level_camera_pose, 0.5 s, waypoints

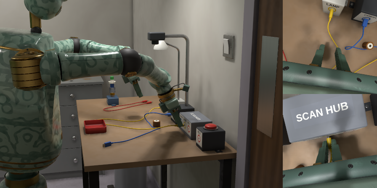R 153 454 1460, 39 92 8, 20 0 -98, 10. L -13 384 1721, 36 93 9, 21 1 -98, 29. Base. Camera 503, 0 22 98, 100 1 0
R538613615539592508520500402010 L497596680536593509521501402029 B500500500

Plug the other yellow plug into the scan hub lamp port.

R543614616540591509521501402000 L497596680536593508521501402029
